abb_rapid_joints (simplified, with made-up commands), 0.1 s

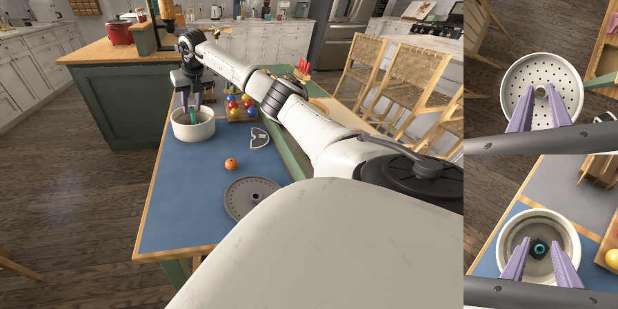R joints 78 49 -54 54 -123 85 24, 646 -533 104, 37 -17 -91, -44 -90 0, 40. L joints 93 47 -66 115 85 -98 -131, 478 167 194, 39 -12 -91, -31 -95 0, 24. Torso joints 326. Base. Head -54 40. Camera 120 -69 445, 45 -62 -64, -81 -59 0
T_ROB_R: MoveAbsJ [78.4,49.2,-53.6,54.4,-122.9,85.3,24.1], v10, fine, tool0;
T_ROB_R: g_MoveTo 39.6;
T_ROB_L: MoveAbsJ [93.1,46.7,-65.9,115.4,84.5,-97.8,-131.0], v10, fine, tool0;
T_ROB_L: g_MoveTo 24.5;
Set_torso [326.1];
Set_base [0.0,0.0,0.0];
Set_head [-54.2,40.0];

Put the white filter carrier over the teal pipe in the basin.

T_ROB_R: MoveAbsJ [80.9,48.8,-53.6,53.6,-123.1,87.4,23.4], v150, fine, tool0;
T_ROB_L: g_MoveTo 0.0;
Set_base [-0.2,0.0,0.0];
Set_head [-54.1,40.0];
